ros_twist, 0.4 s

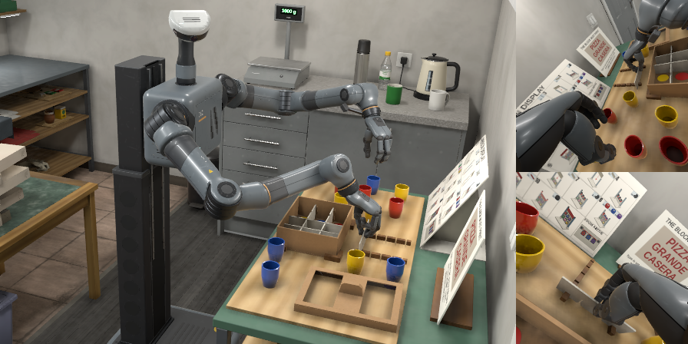R 677 -92 59, 0 0 -100, 100 -1 0, 0, tips 17 37 124, 24 53 125, 6 53 125, -13 40 67. L 646 224 184, -1 -2 -100, -75 66 0, 39, tips 17 -17 124, 26 -71 125, 6 -72 125, -13 -40 67. Base. Camera 825 -1721 878, -27 89 -37, 95 31 5

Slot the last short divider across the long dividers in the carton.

right_twist: {linear: {x: -0.001, y: 0.000, z: 0.002}, angular: {x: 0.00, y: 0.00, z: 0.00}}
right_gripper: {position: 0.000}
right_thumb: {thumb_x: 0.011, thumb_y: 0.071, thumb_z: -0.043}
right_index: {index_x: -0.004, index_y: -0.038, index_z: -0.020}
right_middle: {middle_x: 0.000, middle_y: -0.030, middle_z: -0.021}
right_ring: {ring_x: 0.000, ring_y: 0.000, ring_z: -0.012}
left_twist: {linear: {x: 0.094, y: 0.032, z: -0.053}, angular: {x: -0.04, y: 0.01, z: 0.15}}
left_gripper: {position: 0.015}
left_thumb: {thumb_x: 0.001, thumb_y: -0.024, thumb_z: -0.004}
left_index: {index_x: -0.002, index_y: 0.015, index_z: -0.002}
left_middle: {middle_x: 0.000, middle_y: 0.011, middle_z: -0.002}
left_ring: {ring_x: 0.000, ring_y: -0.002, ring_z: -0.004}
cmd_vel: {linear: {x: 0.000, y: 0.000}, angular: {z: 0.000}}
